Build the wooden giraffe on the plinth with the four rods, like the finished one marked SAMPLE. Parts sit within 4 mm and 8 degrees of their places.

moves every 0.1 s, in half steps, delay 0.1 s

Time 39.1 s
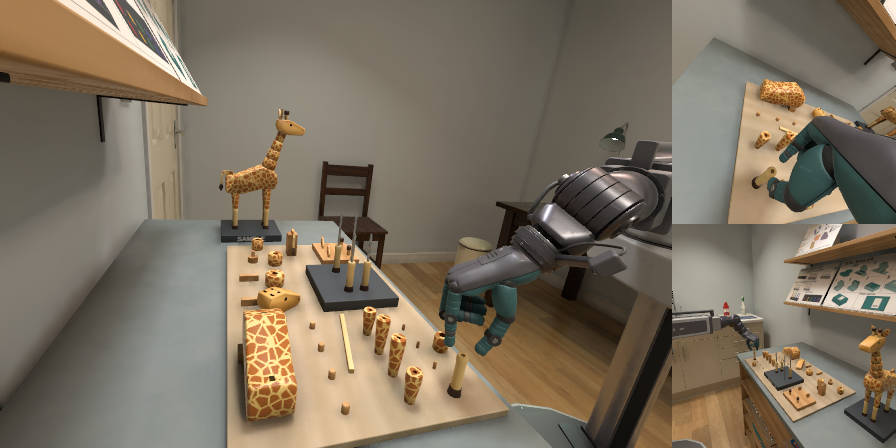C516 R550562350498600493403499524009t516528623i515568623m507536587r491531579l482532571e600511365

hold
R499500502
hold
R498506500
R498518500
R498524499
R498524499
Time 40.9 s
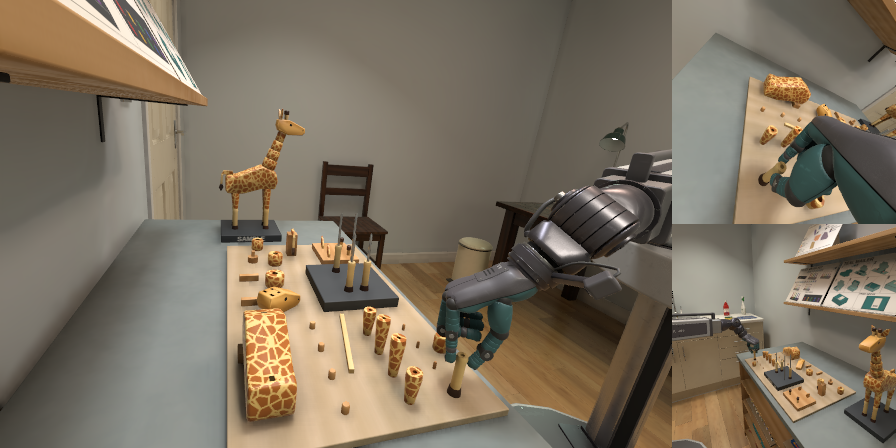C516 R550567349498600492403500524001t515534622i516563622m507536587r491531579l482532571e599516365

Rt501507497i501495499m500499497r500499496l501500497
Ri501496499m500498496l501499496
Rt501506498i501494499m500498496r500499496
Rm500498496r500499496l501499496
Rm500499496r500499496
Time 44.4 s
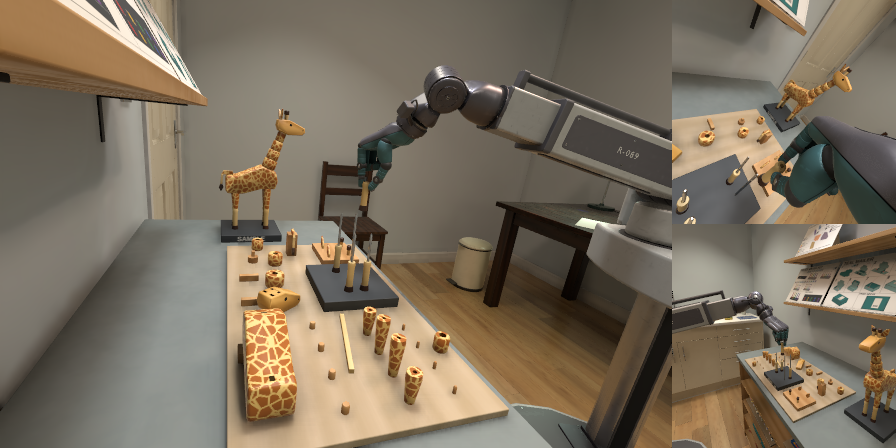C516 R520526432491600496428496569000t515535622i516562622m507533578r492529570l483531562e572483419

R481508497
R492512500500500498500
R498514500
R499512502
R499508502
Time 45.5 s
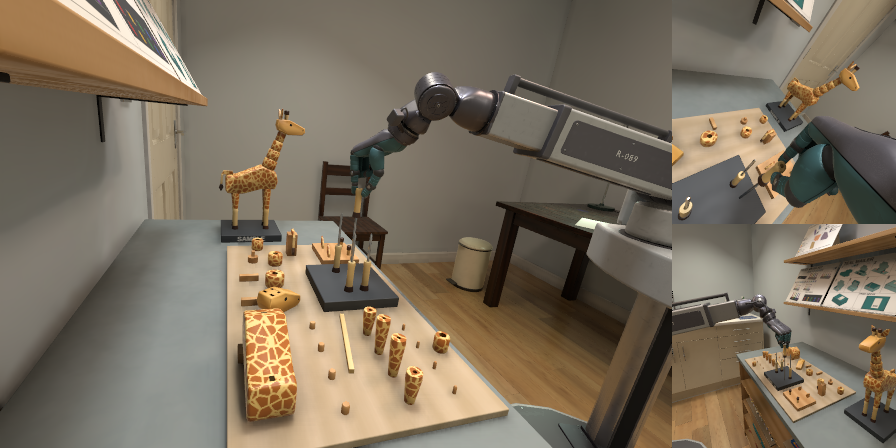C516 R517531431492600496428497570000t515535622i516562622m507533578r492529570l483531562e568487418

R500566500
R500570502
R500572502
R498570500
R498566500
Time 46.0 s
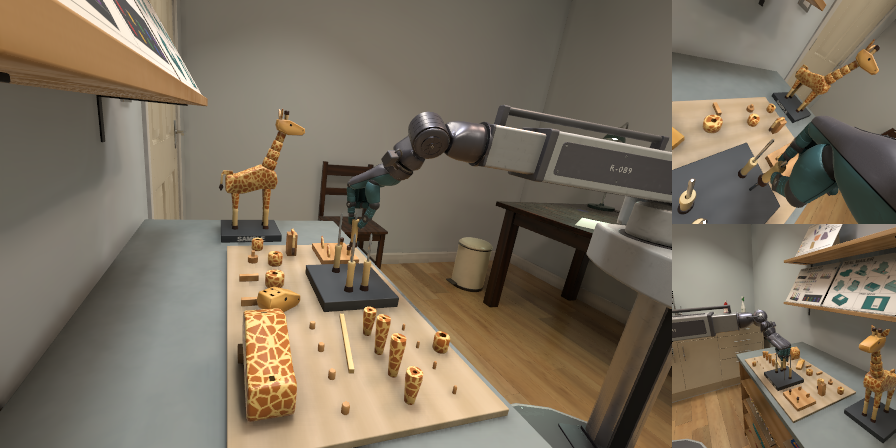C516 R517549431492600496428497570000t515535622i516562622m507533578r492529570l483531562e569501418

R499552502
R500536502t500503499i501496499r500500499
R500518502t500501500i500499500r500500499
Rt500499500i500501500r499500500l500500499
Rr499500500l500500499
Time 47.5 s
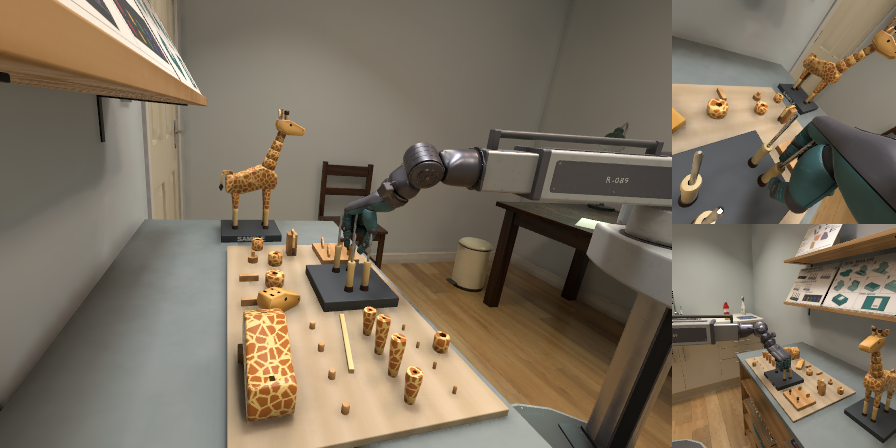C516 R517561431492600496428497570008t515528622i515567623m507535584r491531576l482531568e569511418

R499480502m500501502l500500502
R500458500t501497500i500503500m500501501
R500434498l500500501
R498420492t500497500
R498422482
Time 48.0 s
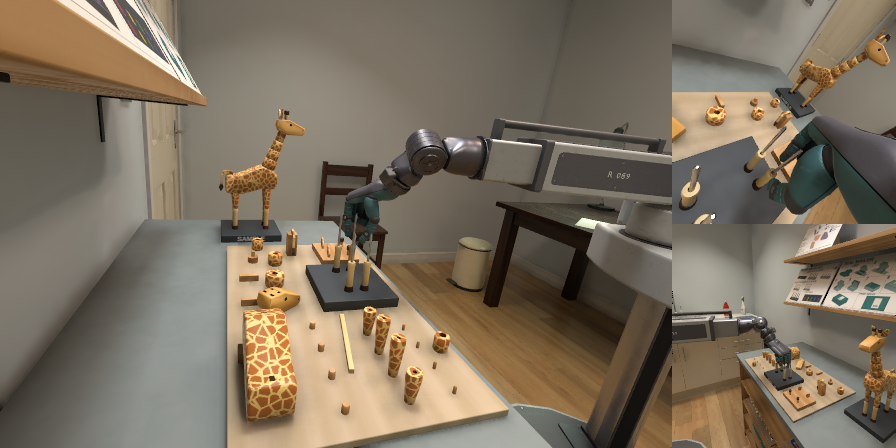C516 R517553431492600496428497570012t515526622i515569623m506536587r491531578l481532570e569504418

R499432471
R499452457
R500470444
R503490429
R505504414
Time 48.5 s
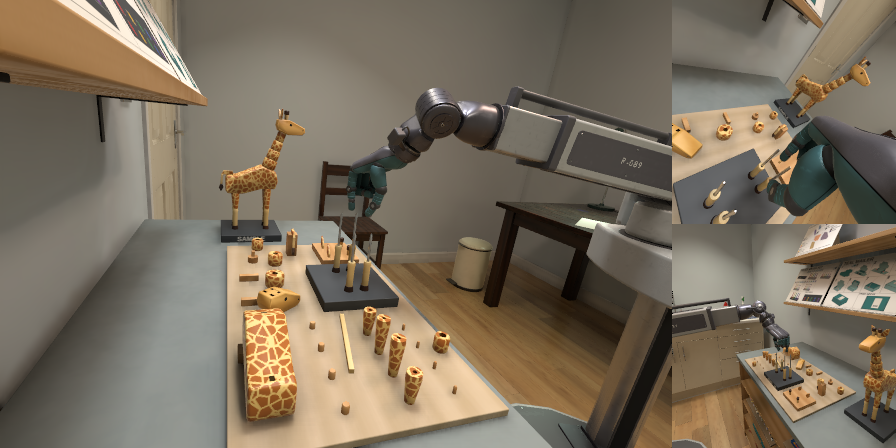C516 R517537421492600497428497570013t515525622i515570623m506536587r491531578l481532570e568491409

R508518407500496498500
R510530407498490499500
R511542413495482497500
R512552418495474497500
R513564429497478497500
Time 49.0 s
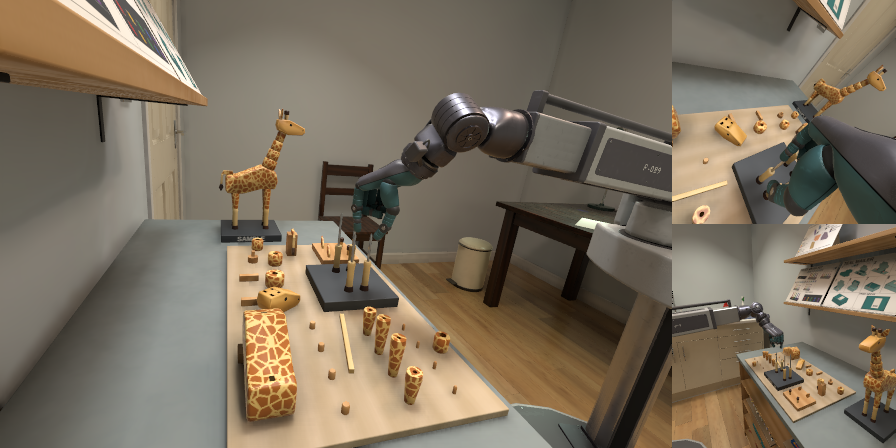C516 R519543397493600495424498565013t515525622i515570623m506536587r491531578l481532570e571496391

R512574439498488499500
R507576455498494499500
R505570472
R502552485
R500536494
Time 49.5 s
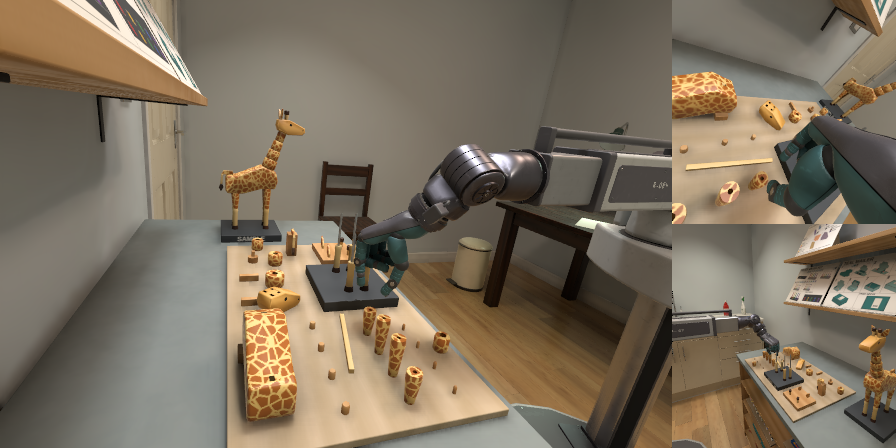C516 R522561382496600494417500556013t515525622i515570623m506536587r491531578l481532570e573511382

R500518498
hold
R499500502
hold
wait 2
R498512500
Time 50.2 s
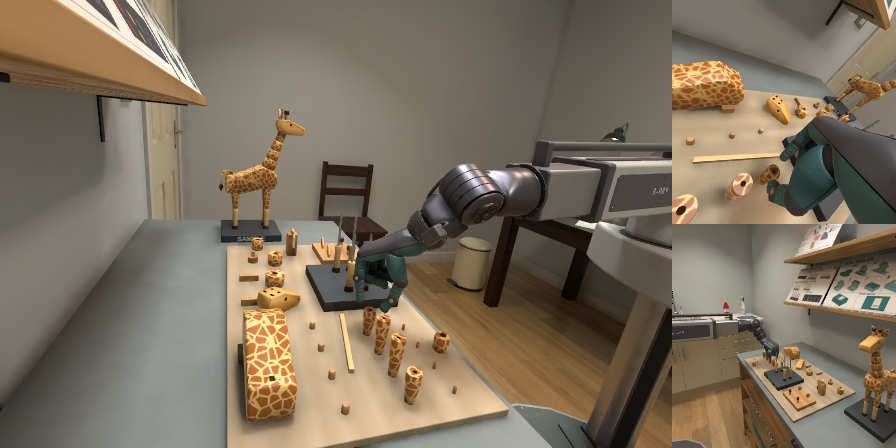C516 R522566380496600493417500556013t515525622i515570623m506536587r491531578l481532570e573515381

R496526501
R496528501498500500500
R498522500
R499512502
R499504502
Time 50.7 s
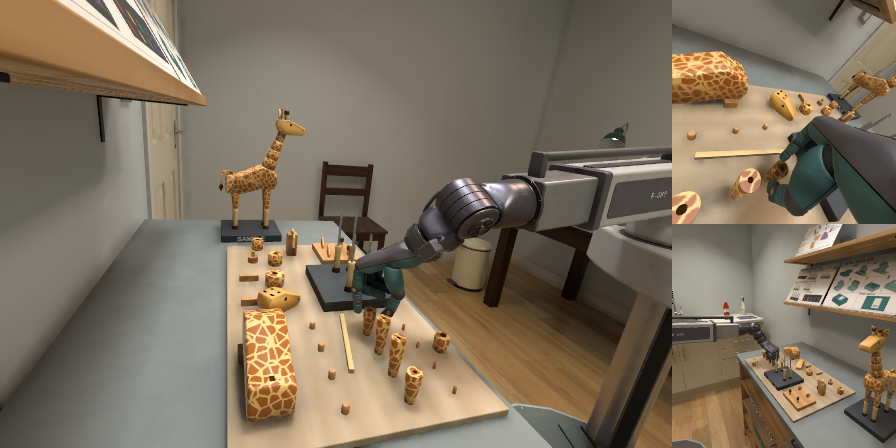C516 R522571380495600492417500556013t515525622i515570623m506536587r491531578l481532570e573519381

hold
Rt500502500i500502500
Rt500505500i500499500
Rt500505500i500495500
Rt500505500i500492500
Rt500504500i500498500
Ri500498500
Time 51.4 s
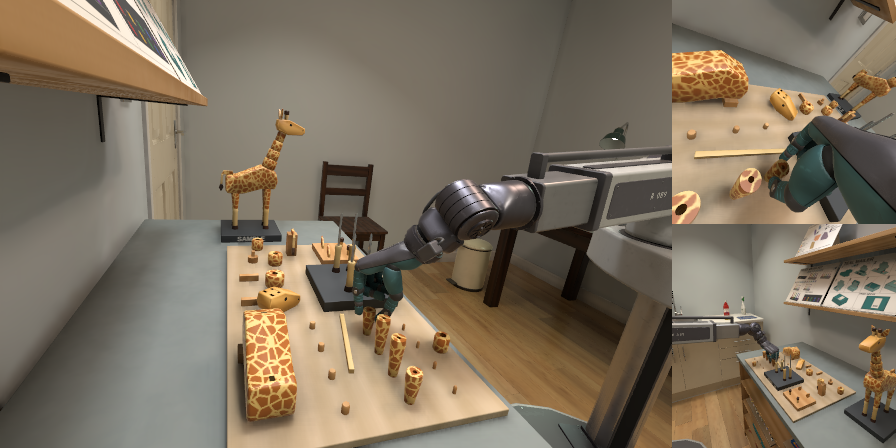C516 R522572380495600492417500556006t515530622i515566623m506536587r491531578l481532570e573520381

Rt500502499
Rt501505498i501494499m500499496r500499497l501500497
Ri501495499m500498496r500499496l502499496
Rt500506499i501494499m500498496r500499496
Rm500498496r500499496l501499496
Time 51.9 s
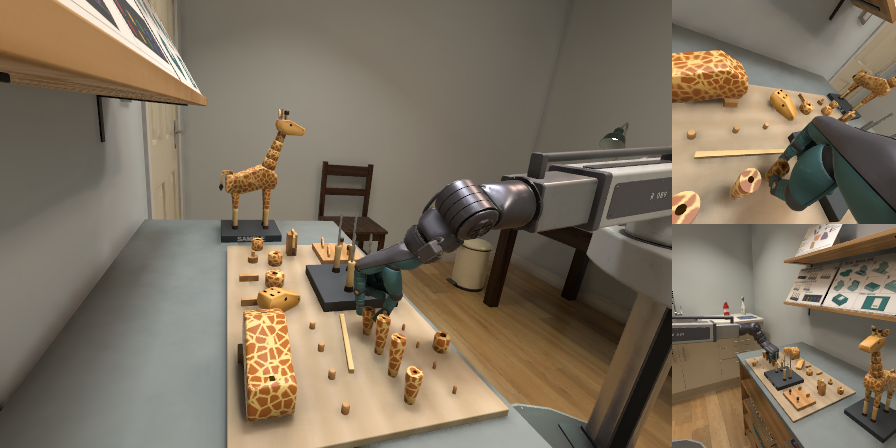C516 R522572380495600492417500556003t516532621i516564622m506535584r491530576l482532568e573520381

Rm500498496r500499496l501500497
Rm501499496r500499496l501500497
R499498502m501499496r500499496l501500498
R499482502
R499462502
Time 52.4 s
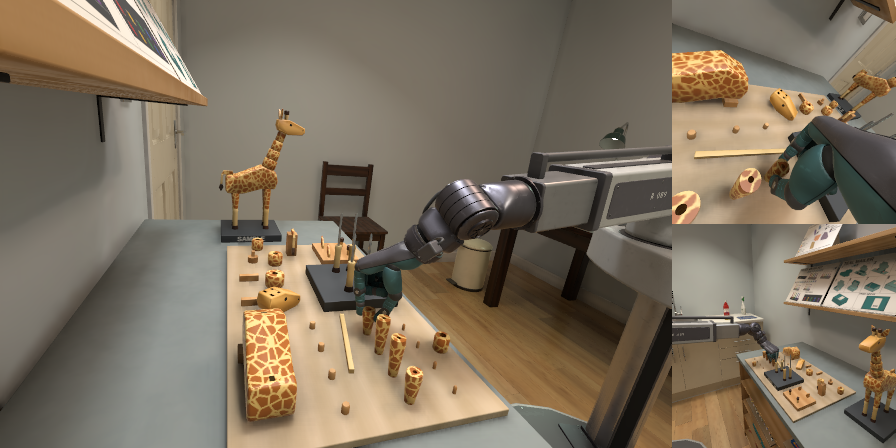C516 R522572380495600492417500556002t515532622i516564622m507533578r492529571l483531563e573519381

R502444508
R501430514500500502500
R500420525
R499414535502500501500
R493416545502500501500t501506498m500501499r500500498l501501500
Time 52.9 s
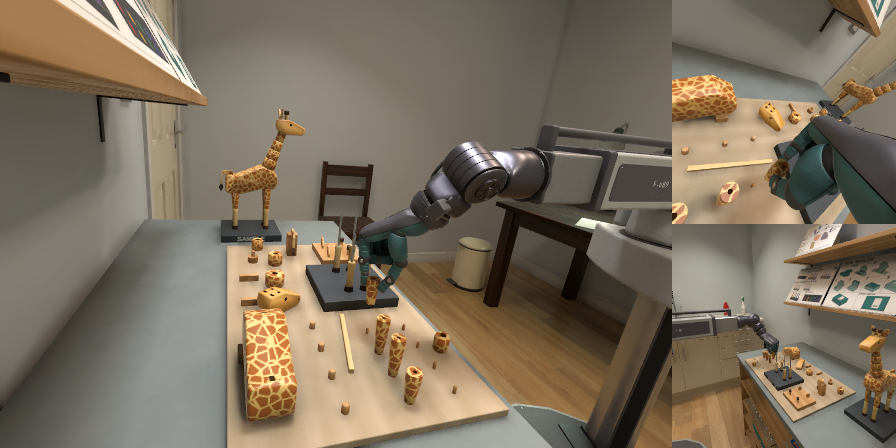C516 R522558382495600493417500556002t515532622i516564623m507533577r492529570l483530562e574507383

R487424555501500504500
R479436565
R474448570502502501500
R470464569502502501500
R471480563
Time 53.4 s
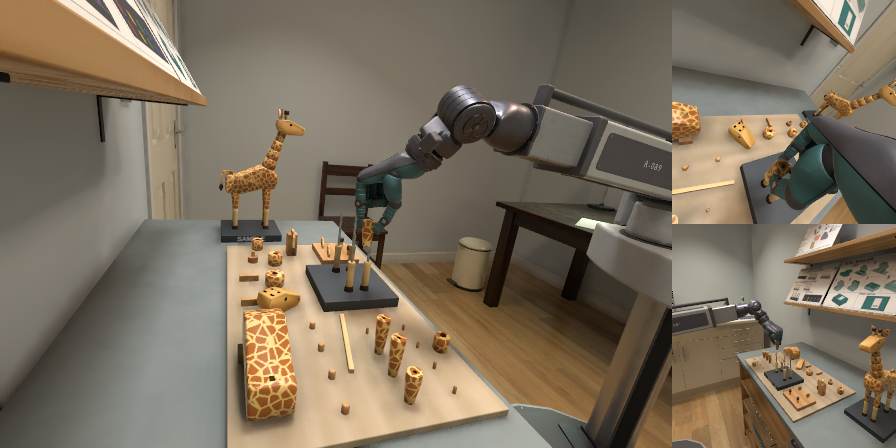C516 R519538396493600494417497556002t515532622i516564623m507533576r492529569l483531561e572491395

R477494549500500502500
R486502533
R492504517
hold
hold
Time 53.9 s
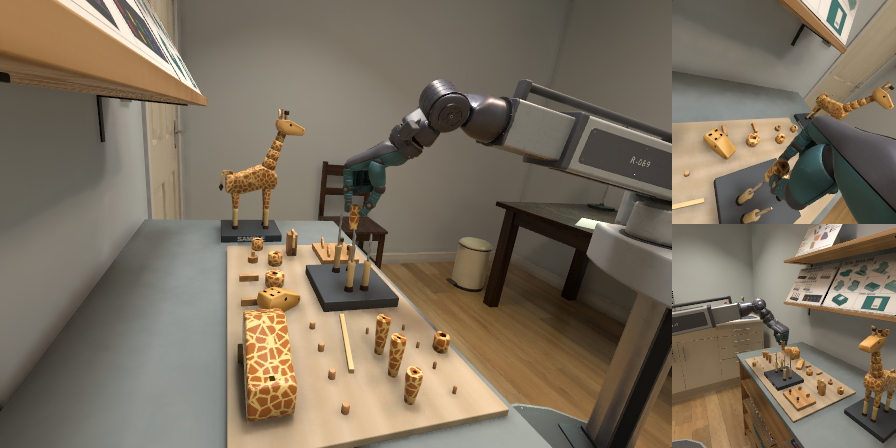C516 R513535409492599494417496556002t515532622i516564623m507533576r492529569l483531561e567490404

hold
R503504497500502498500
R508506492499502496500
R507510494
R502512500
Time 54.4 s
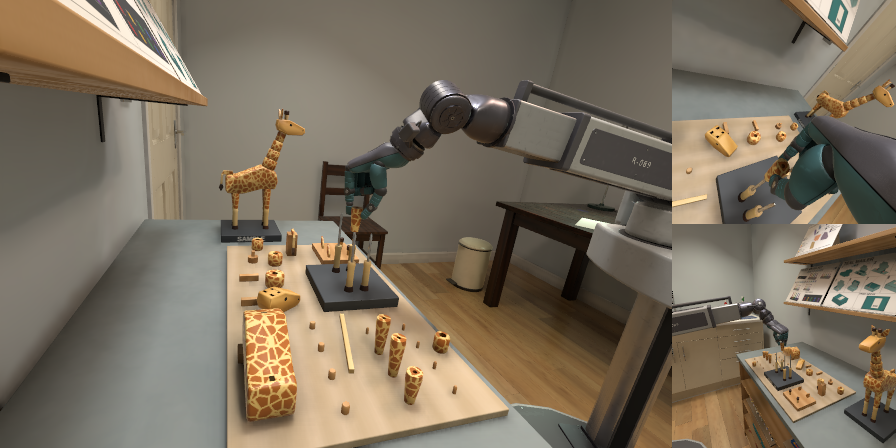C516 R515536408493600494418497557002t515532622i516564623m507533576r492529569l483531561e568490403

R499512502
R499512502
hold
hold
hold
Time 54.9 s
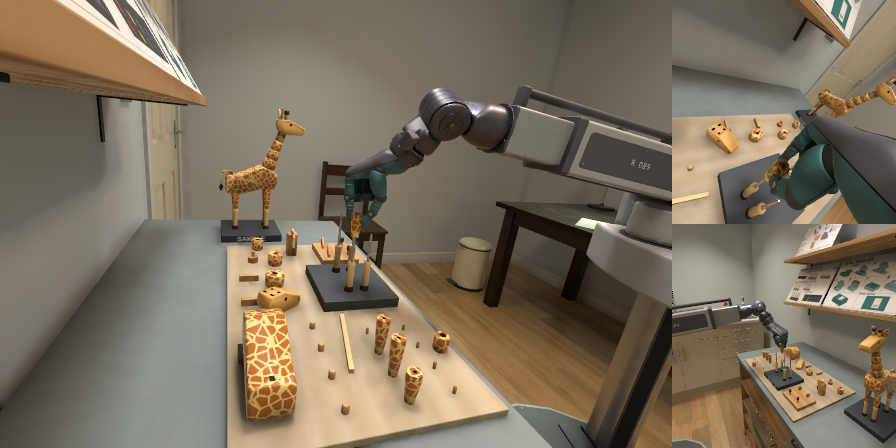C516 R515538408493600494418498557002t515532622i516564623m507533576r492529569l483531561e568492402

R499518502
R499536502
R498546500
R498548500
R499542502
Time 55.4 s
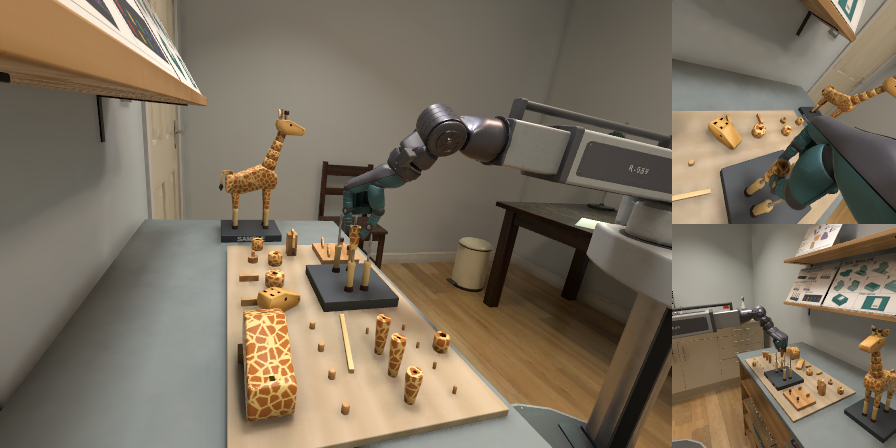C516 R515546407493600494418498557002t515532622i516564623m507533576r492529569l483531561e568498402

R500530502t501504499i500496500
R499516502t500501500i500499500r500500499
R499504502t500499500i501500500r500500501
Ri500501500r499500500
Rt500499500r500500499
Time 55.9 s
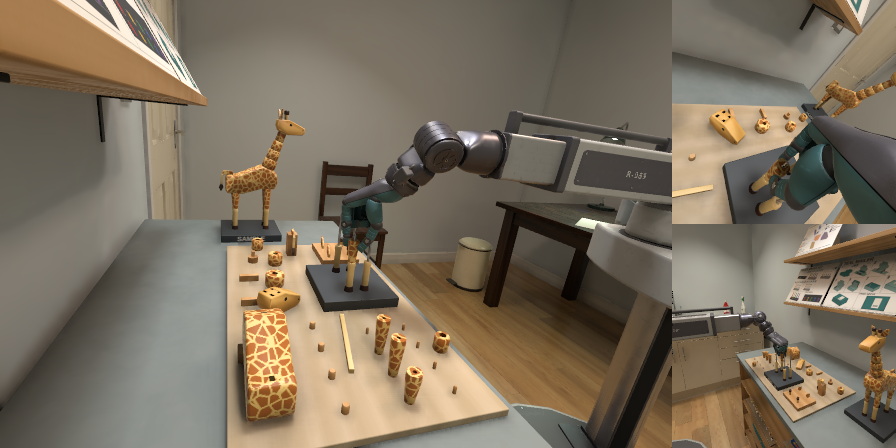C516 R515551408493600494418497557003t515531622i516565623m507533576r492529570l483531561e568503402

Rt500499500i500501500r500500499
Rt500497500i500503500
Rt500496500i500504500
Rt500495500m500501504r500501503l499500502
Rt500497500m500501503r499502504
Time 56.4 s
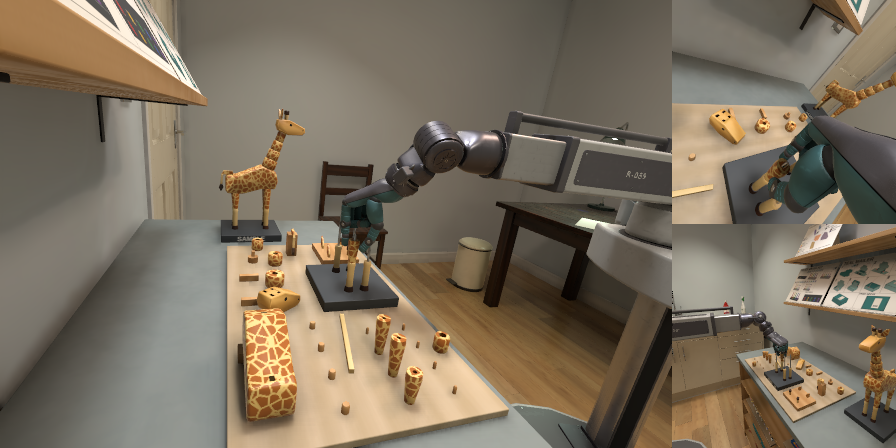C516 R515551408493600494418498557009t515527622i516569623m507534576r492529570l483531561e568503402

Rm499501503r499502505l499500502
Rm499501503r499501505l500501506
Rl500501506
Ri499501500m500501503l500501506
Rm500501503l500501502
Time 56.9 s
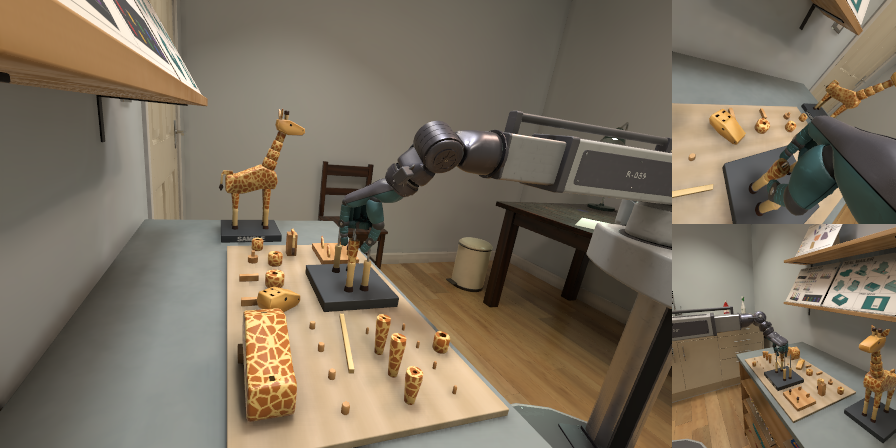C516 R515551408493600494418498557012t515525622i515570623m506535581r491531578l482532569e568503402

R498498500m500501503l500500502
R494486491m500501503
R487476483
R488476478m500500502
R495484472500500498500
R504496460m500500501
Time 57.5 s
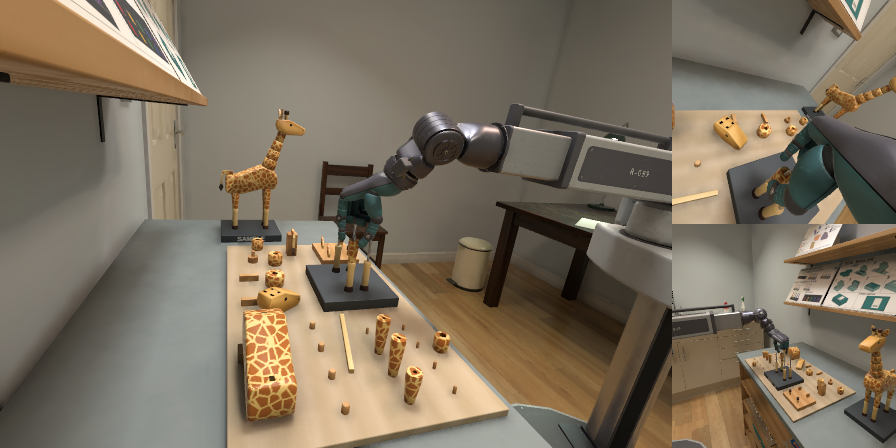C516 R513547404493600494418497557013t515525622i515570623m506536585r491531578l482532570e566500399

R513508445
R524520430
R530530422498498499500
R534538421
R534540423
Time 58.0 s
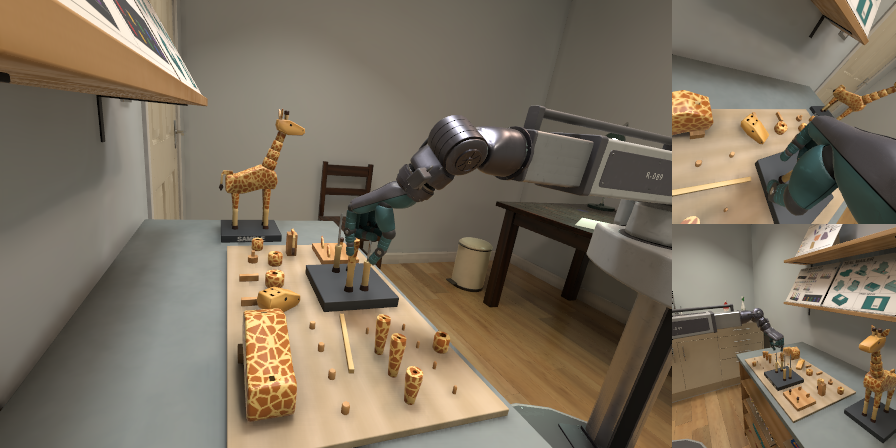C516 R518551388494600494418498557013t515525622i515570623m507536586r491531578l482532570e570502386

R532538430500498498500
R526536440
R518530458
R510524473498500499500
R505512486
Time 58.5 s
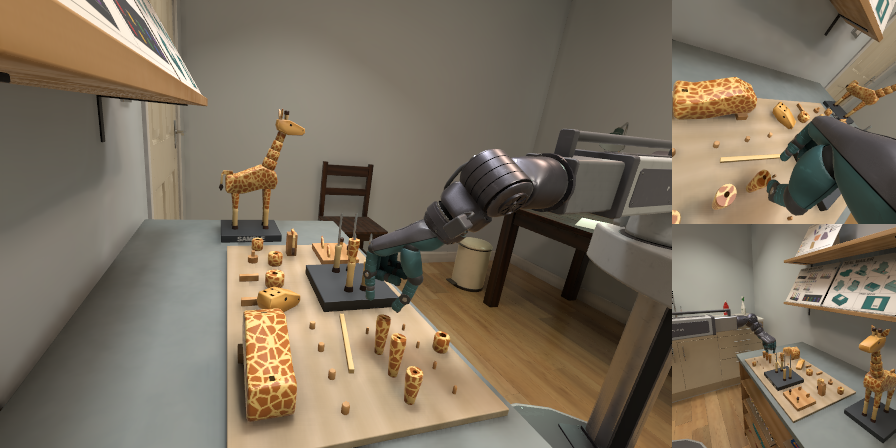C516 R525560370494600494417499556013t515525622i515570623m507536586r491531578l482532570e576510372

hold
R499500502
hold
hold
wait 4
R497512503
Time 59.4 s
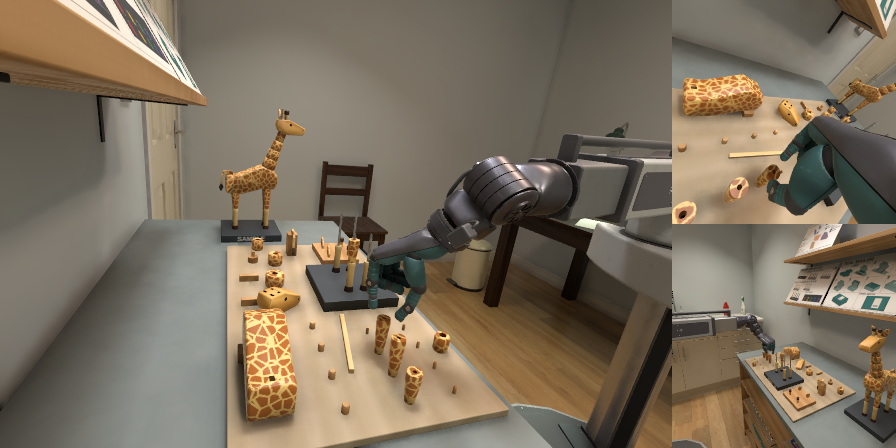C516 R526562368495600493417500556013t515525622i515570623m507536586r491531578l482532570e576511371

R497526503
R496528501
R498522500
hold
R500504502
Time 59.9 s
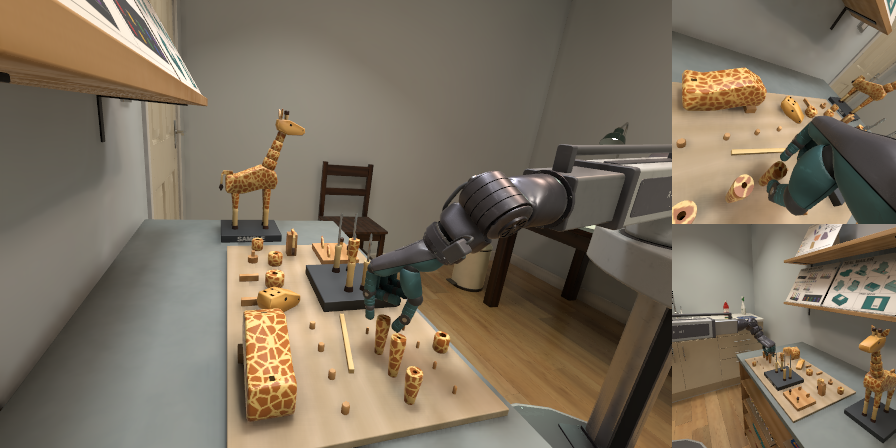C516 R526567368495600493417500556013t515525622i515570623m507536586r491531578l482532570e576516371

hold
Rt500504500i500499500
Rt500505500i501495500
Rt500505500i501492500
Rt500505500i500496500
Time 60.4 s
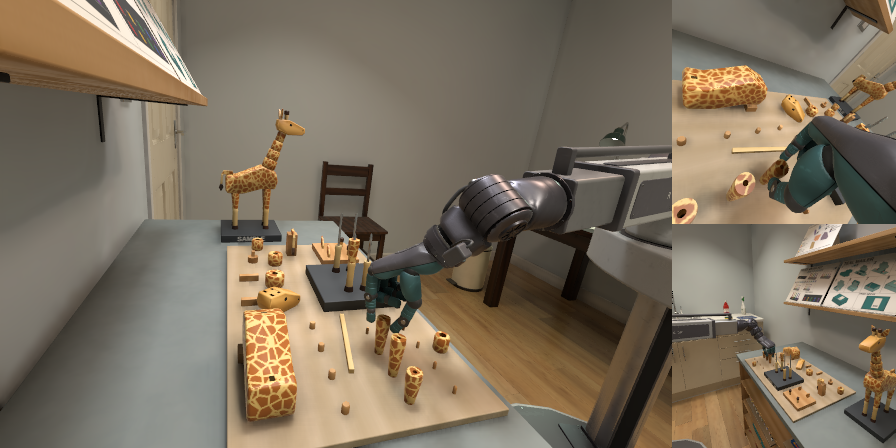C516 R526568368495600493417500556008t515529622i515568623m507536586r491531578l482532570e576516371

Ri500497500
Rt500503499i500498500
Rt500505498i501495499m500498496r501499496l501500497
Rl501499496
Rt500506498i501493499m500498496r500499496
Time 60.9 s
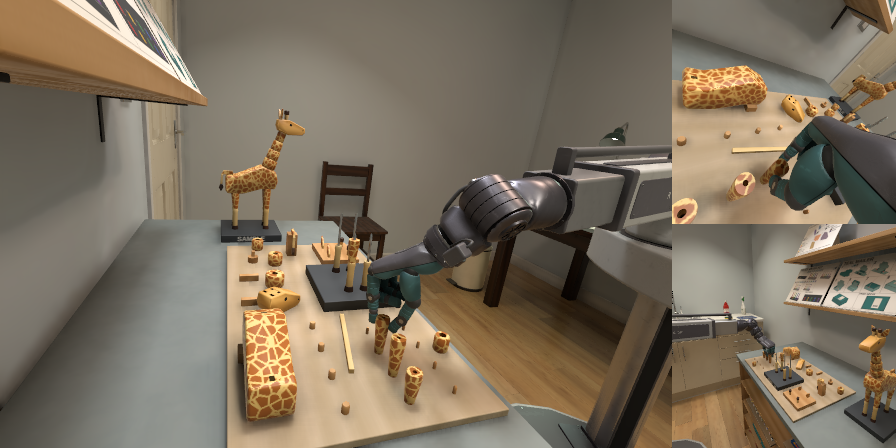C516 R526568368495600493417500556003t515531622i516564622m507535584r491531577l482532568e576516371

Rm500498496r500499496l501499496
Rm500498496r500499496
Rm500499496r500499496l501500497
hold
R499490502t501507498m500500497r500500497
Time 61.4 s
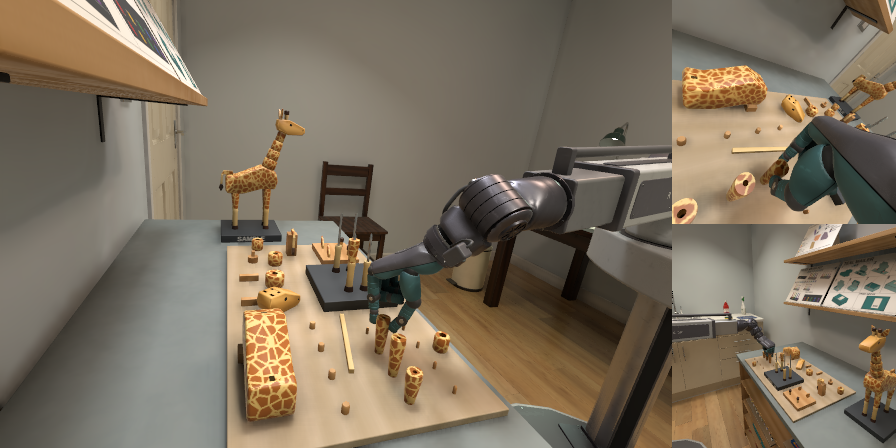C516 R526568368495600493417500556002t515531622i516563622m507533578r492529571l483531563e576516371

R499470502
R496448509
R491434523r500500497
R487428538
R483422554
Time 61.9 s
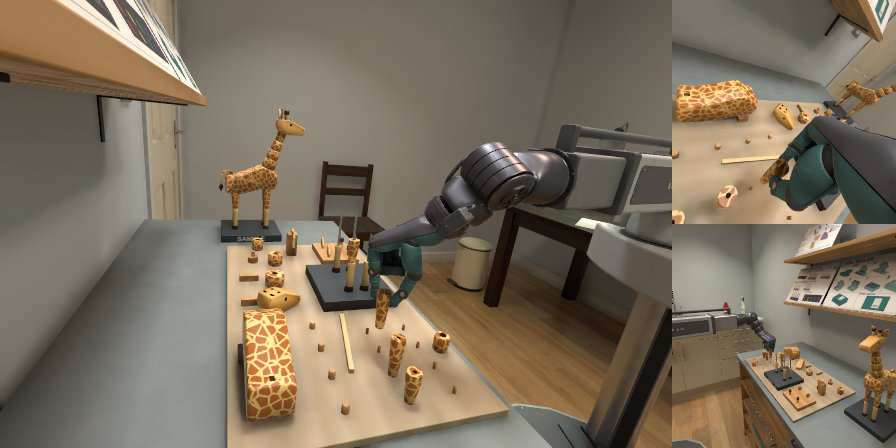C516 R525558370495600493417500556002t515531622i516563622m507533576r492529570l483531562e575508373

R478422567
R475428574
R473434579500500502500
R472440583
R471448588
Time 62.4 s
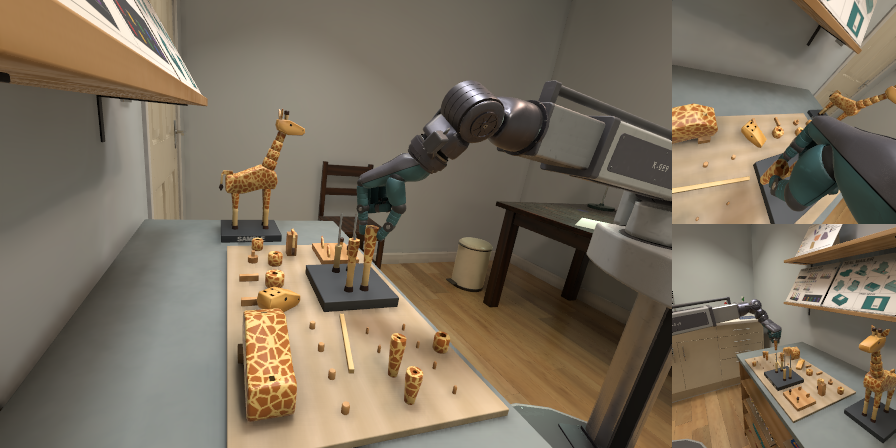C516 R519536390495600493417500556002t515531622i516563622m507533576r492529569l483531561e571492387

R468454593
R466462595502502501500
R465470598
R467480597
R472490592500500502500
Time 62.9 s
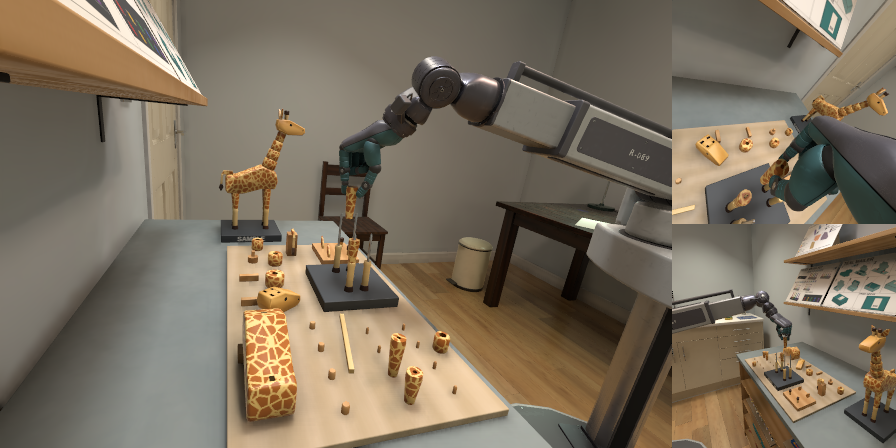C516 R510526415494600493417499556002t515531622i516563622m507533576r492529569l483531561e564482407

R478500576
R487508553
R494510533
hold
hold
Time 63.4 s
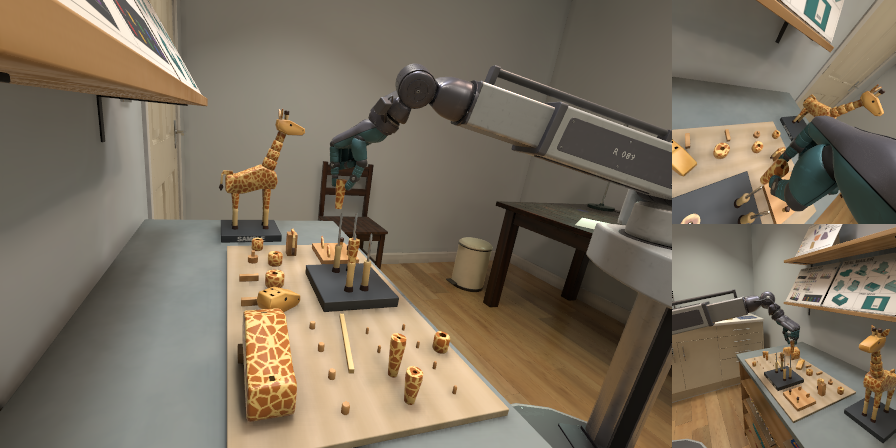C516 R506527430494600493417499556002t515531622i516563622m507533576r492529569l483531561e559482421

hold
hold
R506504499
R512506497498500499500
R510510499
R502512501
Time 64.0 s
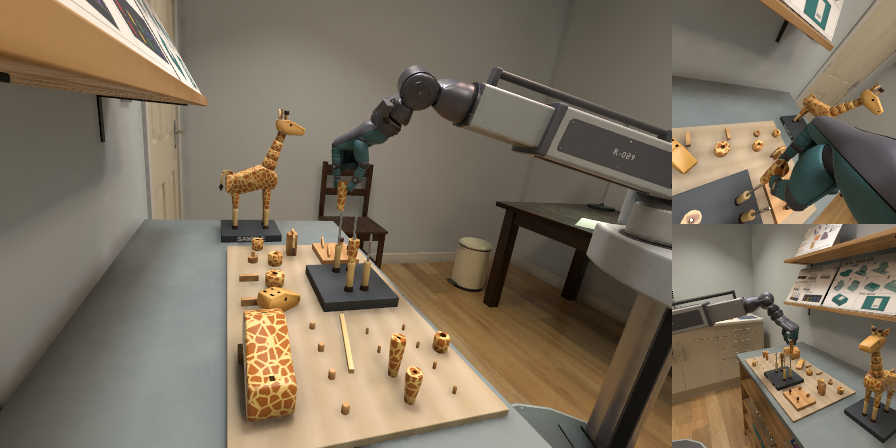C516 R508527429494600493417499556002t515531622i516563622m507533576r492529569l483531561e561483421

R499512502
R499512502
hold
hold
R498500500
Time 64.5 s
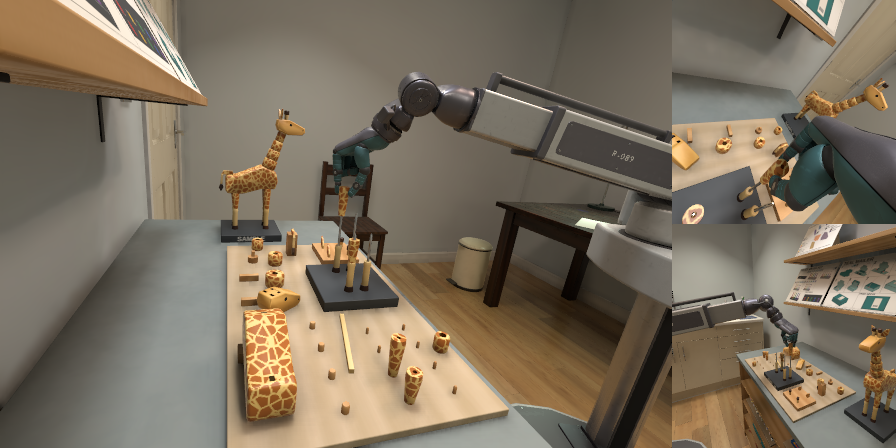C516 R508530429494600493417499556002t515531622i516563622m507533576r492529569l483531561e561485421

hold
hold
hold
R500522502t502507498i500496499
R500546502
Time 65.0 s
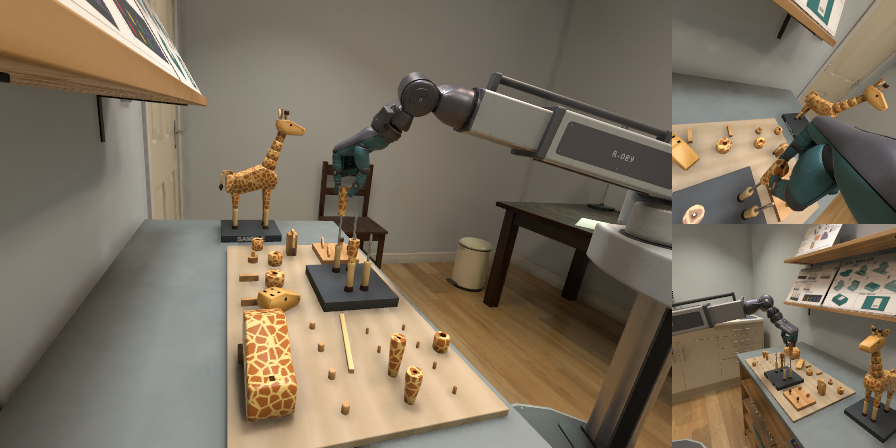C516 R508530429494600493417499556002t515531622i516563622m507533576r492529569l483531561e561485421

R499560502
R499566502
R499556502
R500538500t500505499l501500500
R500520500t500502500i500499500r500500499l501500500
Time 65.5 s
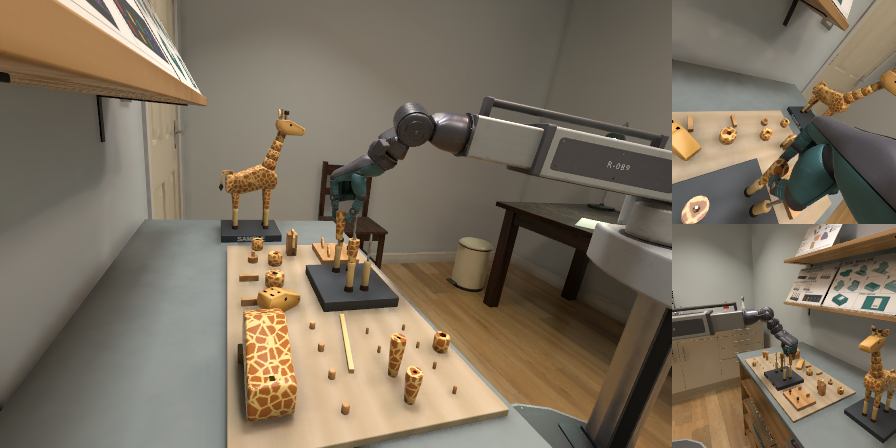C516 R508544429494600492417499556002t516531622i516563622m507533576r492529569l483531561e561497421

Rt500499500i500501500r500500501l500500501
Rr500500501l500500501
Rt500499500i500501500r500500499
Rt500499500i500501500r500500499
Rt500497500i499503501
Rt500495500i499506501m500501503r500501502l500500502
Rt500496500m500502505r499501503l500501506
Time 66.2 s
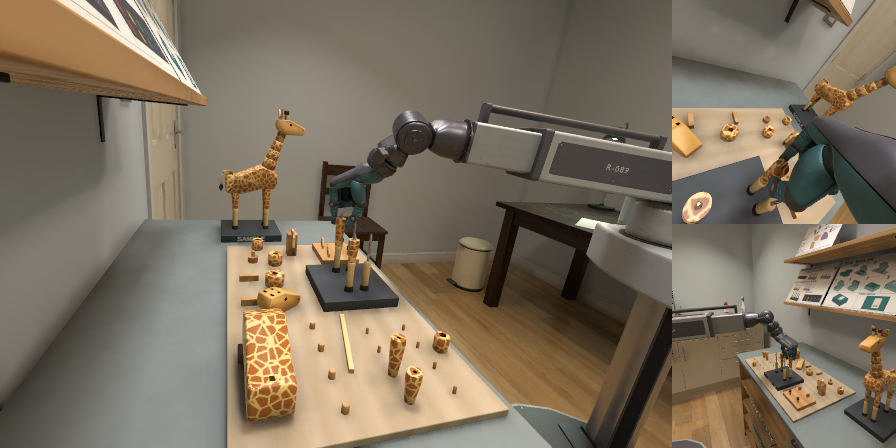C516 R508547429494600493417499556006t516528622i515565623m507533576r492529570l483530561e562499421

R499500502m500502505r499502505
Ri500501500m500502504r499501503l500501505
Rm500501503r500501503l500501505
Rm500501503r500500502l500501502
Rm500501503r500500502l500501502
Rl500501502
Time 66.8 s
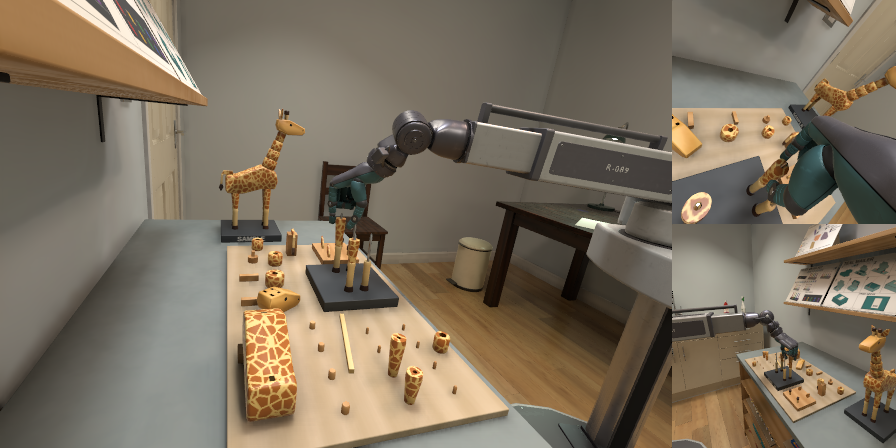C516 R508547429494600493417499556013t515525622i515570623m507536584r491531578l482532569e562499421

Rm500500502
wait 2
R494486491
R486470479
R487466466
R493470454500498498500
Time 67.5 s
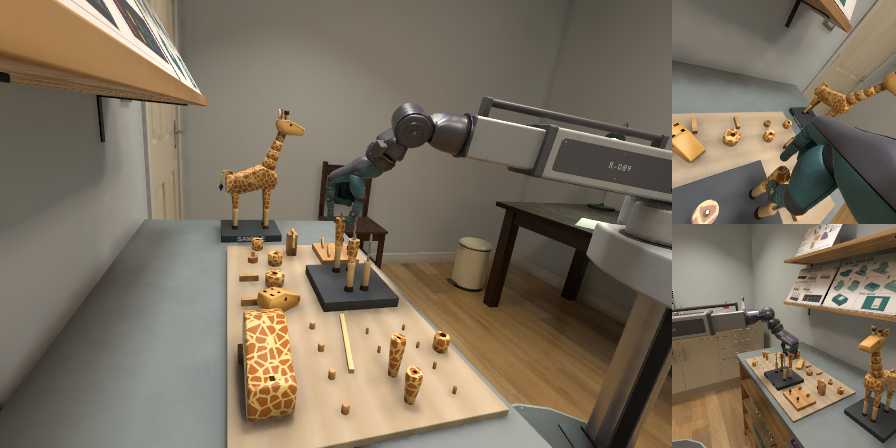C516 R507543426494600493417499556014t515525622i515570623m507536586r491531579l482532570e560497419

R502476435
R510480417500496500500
R518490407500494500500
R524500405500494500500
R526508407500494500500
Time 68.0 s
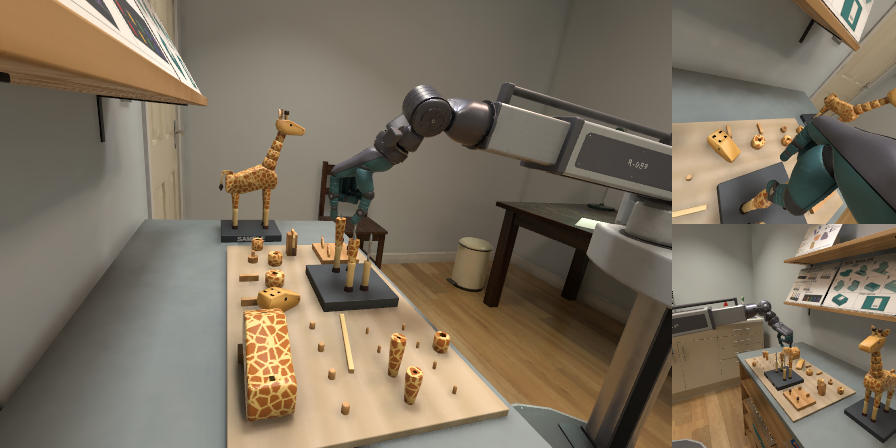C516 R509538405495600493415499553014t515525622i515570623m507536586r491531579l482532570e561492404

R528516406498494499500
R530524408498494499500
R533528409500492498500
R533532411500492500500
R534536415500492500500
